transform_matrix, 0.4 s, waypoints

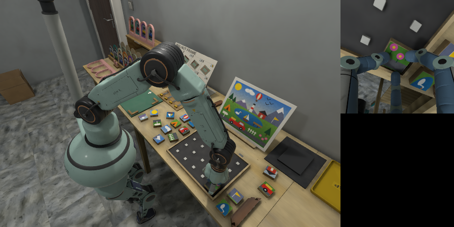R 284 -420 42, 1 0 -100, 10 -100 0, 35, tips 0 -22 144, 21 11 144, -28 12 146. Base. Camera -41 -633 805, 37 63 -69, 85 -53 -4
matrix: 0.995 0.098 0.007 0.284 0.098 -0.995 0.000 -0.420 0.007 0.001 -1.000 0.042; gripper: 0.035; thumb: 0.000 -0.022 0.144; index: 0.021 0.011 0.144; middle: -0.028 0.012 0.146
base: 0.000 0.000 0.000

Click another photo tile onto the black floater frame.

matrix: 0.995 0.099 0.008 0.285 0.099 -0.995 -0.002 -0.420 0.007 0.003 -1.000 0.042; gripper: 0.037; thumb: 0.000 -0.031 0.145; index: 0.025 0.015 0.145; middle: -0.025 0.014 0.145
